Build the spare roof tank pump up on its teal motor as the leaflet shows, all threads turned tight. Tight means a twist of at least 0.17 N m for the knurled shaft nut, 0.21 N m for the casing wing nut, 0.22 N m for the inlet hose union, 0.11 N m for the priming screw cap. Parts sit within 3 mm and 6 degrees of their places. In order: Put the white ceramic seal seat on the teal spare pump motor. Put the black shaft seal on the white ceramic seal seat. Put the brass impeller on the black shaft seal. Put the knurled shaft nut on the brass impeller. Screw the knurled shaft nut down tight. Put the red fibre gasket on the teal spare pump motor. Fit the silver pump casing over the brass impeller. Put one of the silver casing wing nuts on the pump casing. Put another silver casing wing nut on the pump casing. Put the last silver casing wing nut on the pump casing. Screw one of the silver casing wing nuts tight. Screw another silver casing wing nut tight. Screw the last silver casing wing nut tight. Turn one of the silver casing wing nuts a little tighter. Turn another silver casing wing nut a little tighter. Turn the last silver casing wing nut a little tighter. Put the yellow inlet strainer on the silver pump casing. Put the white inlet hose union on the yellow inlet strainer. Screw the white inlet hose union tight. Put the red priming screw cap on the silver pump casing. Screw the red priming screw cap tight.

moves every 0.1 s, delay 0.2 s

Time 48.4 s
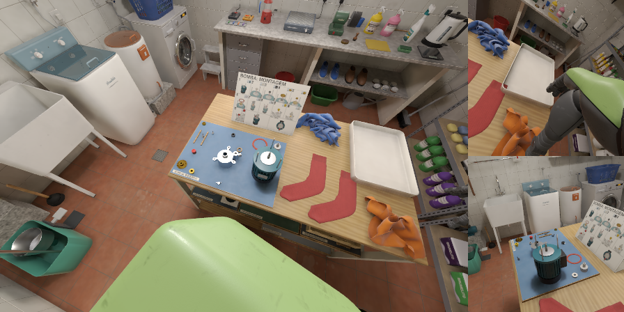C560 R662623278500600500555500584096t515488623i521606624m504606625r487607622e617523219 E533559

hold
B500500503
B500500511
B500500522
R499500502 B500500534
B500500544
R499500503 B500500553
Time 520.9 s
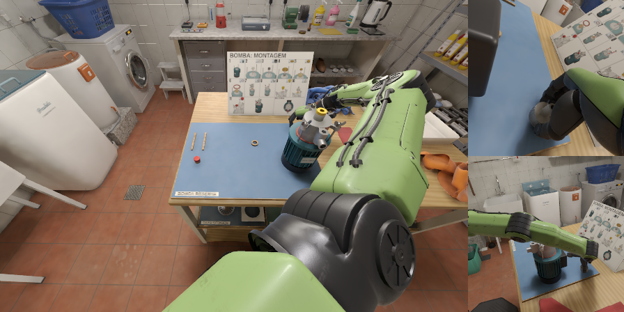C553 R576633397500600500417500556033t515522624i524570625m507570625r490542556e584549325 E462552

R500493500e500493500
R500485500e501485500
R499479499e500480500
R499475499e500478500
R500472499e499477500
R500473499e500477500
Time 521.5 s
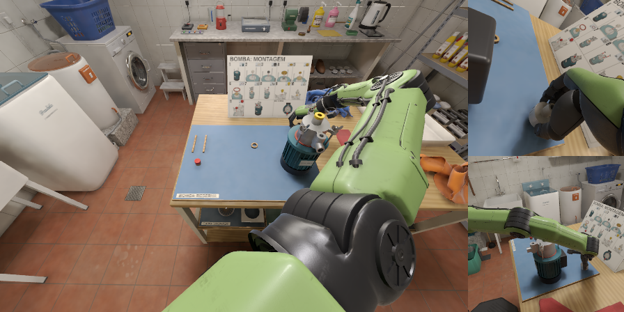C553 R576632397500600500417500556033t515522624i524570625m507570625r490542556e584549325 E462552

R499477499e500478500
R499477498e500478500
R500476498e500478500
R500477499e500478500
R499478499e500478500
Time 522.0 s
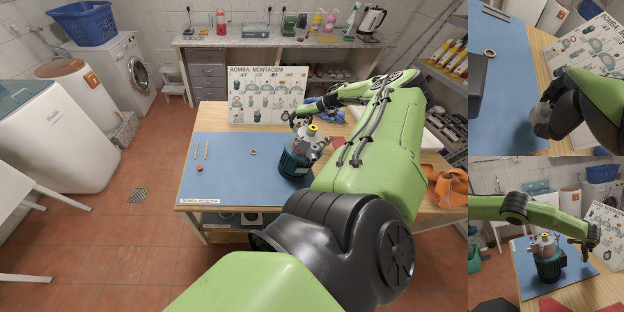C553 R576631397499600499417500556033t515522624i524570625m507570625r490542556e584548326 E462552

R499477499e500478500
R500476499e500478500
R500477499t502512498r500501500e500478500
R499480498e501479499
R499487498e501483499
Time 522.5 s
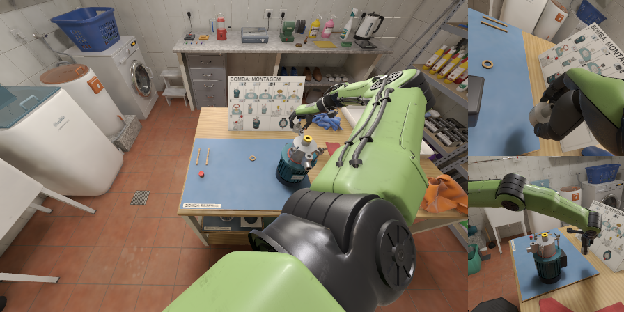C553 R576631397500600499417500556033t515522624i524570625m507570625r490542556e584548326 E462552

R500494499
hold
hold
hold
hold
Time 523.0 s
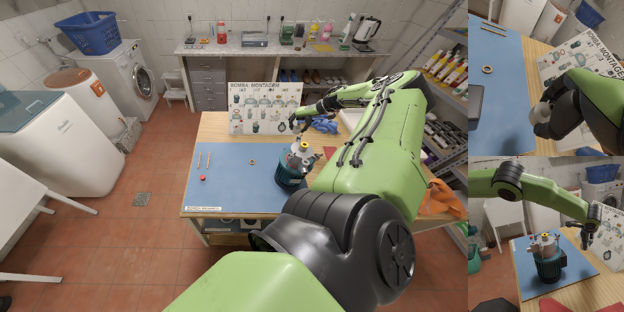C553 R576633397500600500417500556033t516522624i524570625m507570625r490543556e585549325 E462552

hold
B500500494
B500500481
R501499500 B500500465
B500500451
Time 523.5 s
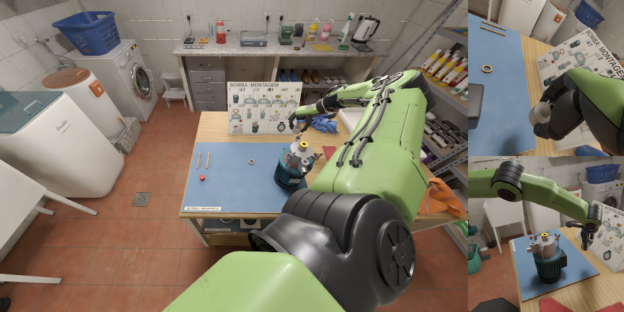C553 R576633397500600500417500556033t516522624i524570625m507570625r490543556e584549326 E462552

R503499499 B500500440
R502500499 B500500432
B500500429
B500500429
B500500434
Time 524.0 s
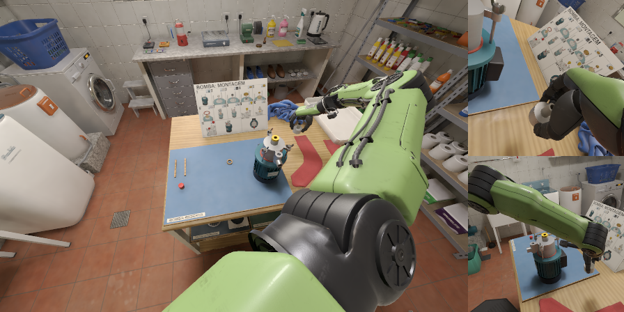C553 R577633397500600500417500556033t516522624i524570625m507570625r490543556e581549327 E462552

B500500442
B500500453
B500500466
R498499500 B500500481
R497499501 B496500495
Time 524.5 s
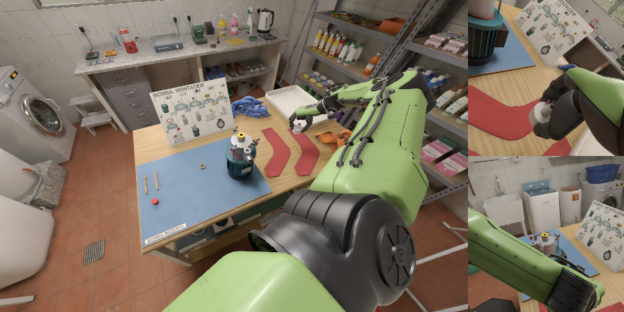C553 R576633397500600500417500556033t516522624i524570625m507570625r490543556e583549326 E462552

B485500500
B470500501
B457500500
B448500499
B444500498
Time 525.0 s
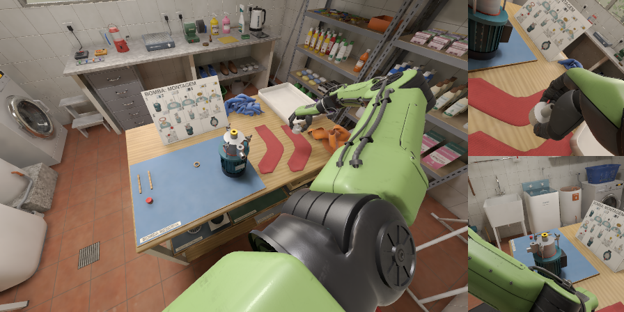C553 R577633396500600499417501556033t516522624i524570625m507570625r490543556e584549326 E462552

B445500498
B452500499
B463500499
B478500500
R497501502 B492500503
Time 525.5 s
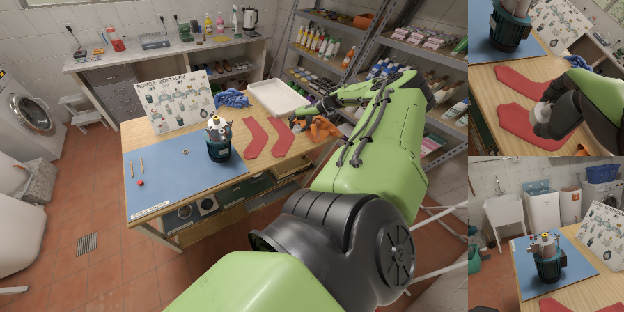C553 R576632397500600500417500556033t516522624i524570625m507570625r490543556e582549328 E462552

B500500513
B501500524
B501500527
B500500516
hold
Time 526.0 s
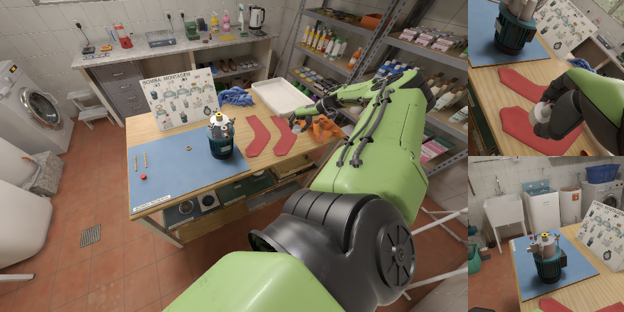C553 R576633397500600499417500556033t516522624i524570625m507570625r490543556e586549324 E462552

hold
hold
hold
hold
hold
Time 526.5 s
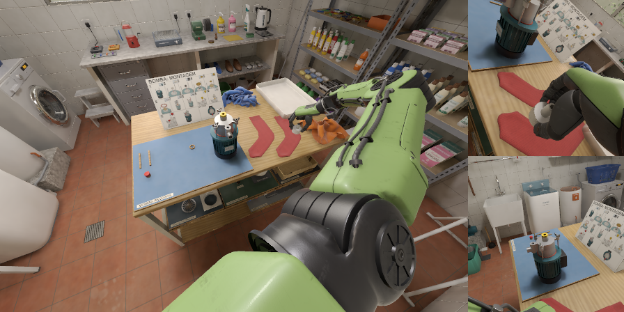C553 R576633397500600500417500556033t516522624i524570625m507570625r490543556e584549325 E462552

hold
hold
hold
R497497505502503502500
R495494510505507505500
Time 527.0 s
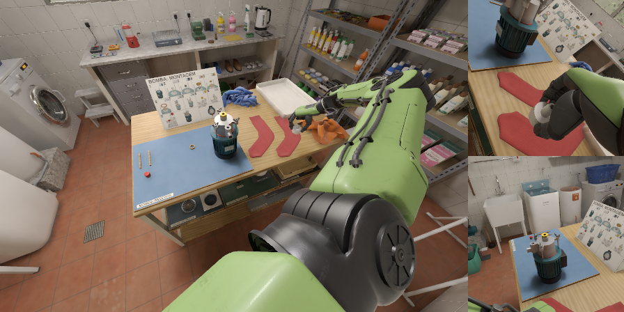C553 R576633397500600500417500556033t516522624i524570625m507570625r490543556e584549325 E462552

R492491515507510507500
R489490518508512509500
R485488520509512510500
R481487520510512510500
R475486521511511510500
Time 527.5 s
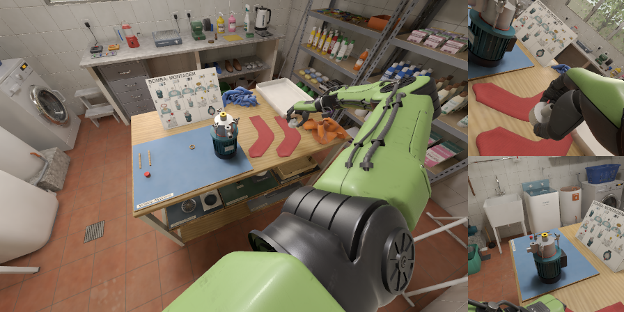C553 R571629405489599511428484568033t516522624i524570625m507570625r490543556e587550323 E462552

R470485520511511510500
R466485519512512509500
R463486517512513507500t500512498
R465487512512513505500
R468489508511514504500
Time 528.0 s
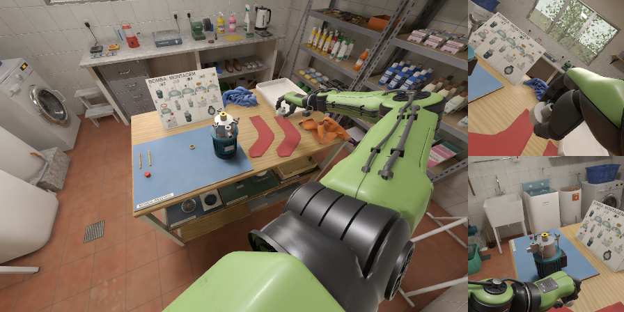C553 R556621416478591534449459576033t516522624i524570625m507570625r490543556e591555319 E462552

R471490505510515504500
R474491502509515504500
R476491501508516503500
R475492500507517503500
R473492499504517503500
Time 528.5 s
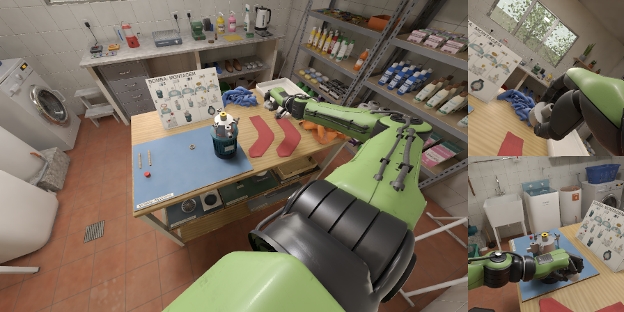C553 R540614420484582555474442577033t515522625i524570625m507570625r490543556e592567315 E462552

R470491500500517503500
R466490499496516502500
R462489498492513501500
R458488494488510500500
R456487490485507500500
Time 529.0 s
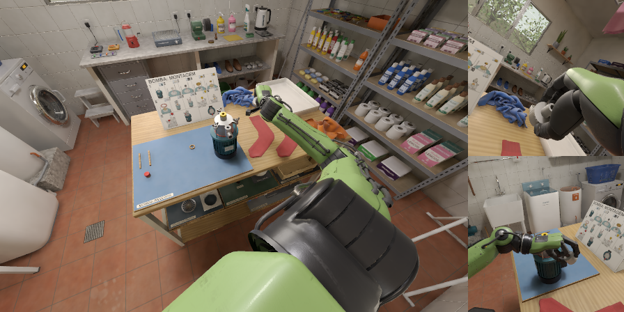C553 R525610420498581559501441581033t515522625i524570625m507570625r490543556e577596315 E462552

R455487485483503500500
R456488481482501500500
R460490477482500501500
R466492474482500501500
R472494472481500501500
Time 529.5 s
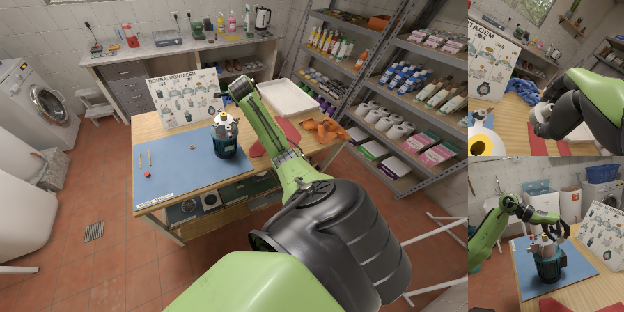C553 R501604411501595532508468594033t515522625i524570625m507570625r490543556e543607325 E462552

R477496472482501501500
R484498477486501500500
R491498484490501500500
R496499491494501500500
Rt502512498
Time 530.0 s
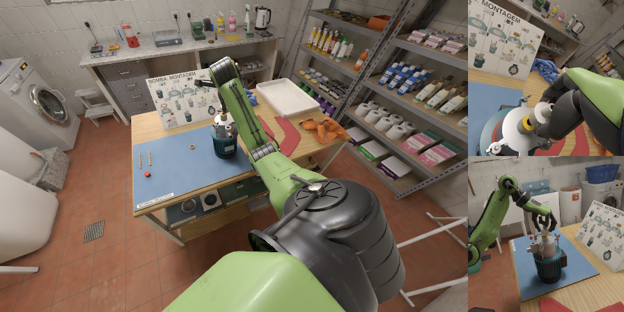C553 R489602397500600503509497600033t515522625i524570625m507570625r490543556e524604329 E462552

hold
hold
R497502501500499500500
R494504502500498500500
R495505501500498500500
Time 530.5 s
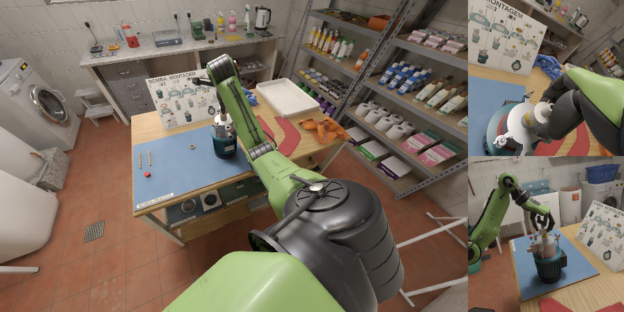C553 R488602395500600500510500600033t516522625i524570625m507570625r490543556e521603329 E462552

R498506500
R500507500
R500508500
R500508500
R500508500
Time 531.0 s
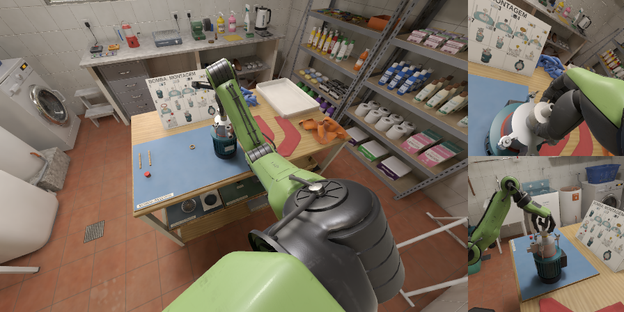C553 R487605396500600500508500600033t516522625i524570625m507570625r490543556e521604328 E462552

R500506500
R500504500
R500502500
hold
hold
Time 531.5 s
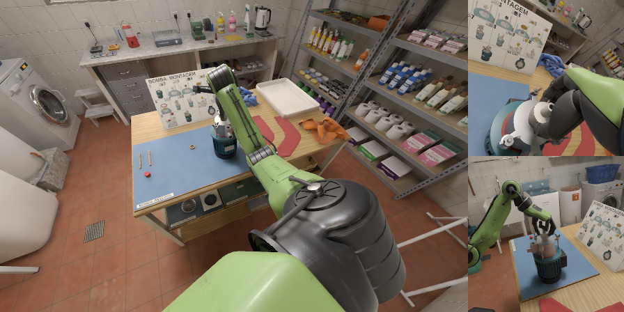C553 R487609396500600500508500600033t516522625i524570625m507570625r490543556e522606327 E462552

R500500500500505503500
R501501500500509505500
R501501500500507504500
hold
R500500500
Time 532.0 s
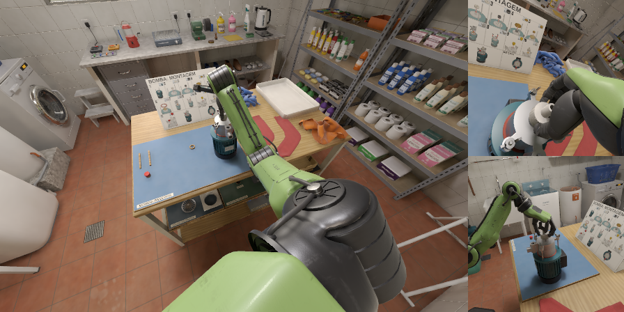C553 R487609396496600500516501599033t515522625i524570625m507570625r490543556e522606327 E462552

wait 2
Rt501506499i499497499m500497499
Rt499500500i500499500m500499500
Rt500498500i500502500m500502500
Rt500497500i500503500m500503500
Rt501497500i500504500m500504500
Rt500495500i500506500m500506500r500499502
Rt500497500r500498506
Rr500497507
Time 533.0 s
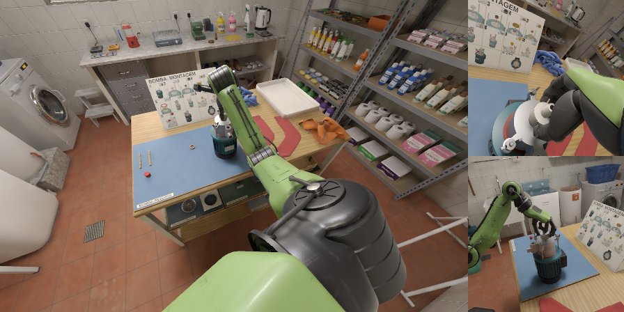C553 R487609396495600500517501599041t515518625i524574625m507574625r490543556e523606327 E462552

Rr500498506
Rr500499504
R499500499500497498500
R498499498500493496500r500500502
R497498498501492496500
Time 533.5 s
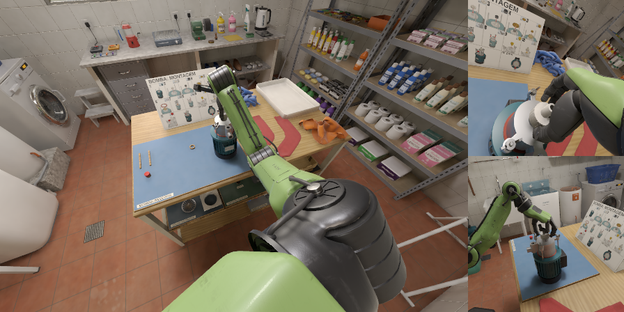C553 R487609396495600500516501599047t515515625i524578625m507578625r490540565e523606327 E462552

hold
R500500500500499499500
hold
hold
hold
